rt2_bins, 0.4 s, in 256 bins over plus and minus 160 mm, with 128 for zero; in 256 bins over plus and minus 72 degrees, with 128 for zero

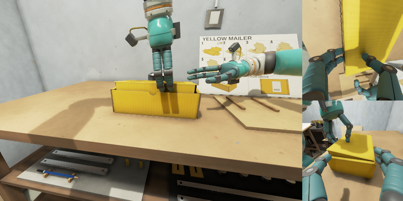R 593 -75 102, -27 95 -19, 96 27 -2, 108, tips 0 -62 145, 12 61 147, -12 65 147. L 511 29 99, 21 -14 -97, 98 0 21, 43, tips 0 31 145, 12 -29 146, -12 -28 146. Base. Head 10 20. Camera 188 16 160, 93 16 -34, 17 -99 0

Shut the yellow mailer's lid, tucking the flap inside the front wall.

0 154 96 159 108 103 111 66 128 134 128 128 116 128 128 128 128 126 129 118 128 153 128 149 128 129 128 128 127 128 128 128 128 128 128 128 128 128
